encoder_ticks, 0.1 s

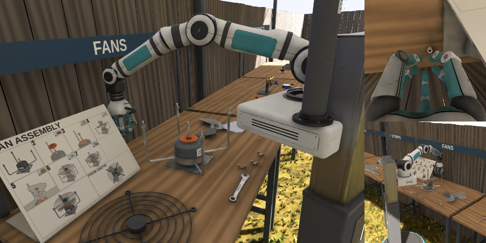R joints -36 65 52 0 63 -17, 634 425 118, -1 -1 -100, 60 80 -1, 32, tips 0 -24 146, 23 -7 146, 14 19 147, -14 19 147, -23 -7 146. Torso joints 791. Base. Camera -349 757 526, 78 -51 -35, -57 -82 -6
1633,2789,2640,2047,2768,1859,32,0,-24,146,23,-7,146,14,19,147,-14,19,147,-23,-7,146,791,0,0,2048

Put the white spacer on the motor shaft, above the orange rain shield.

1627,2851,2604,2051,2739,1853,32,0,-24,146,24,-7,147,14,19,146,-14,19,146,-23,-7,147,791,0,0,2048
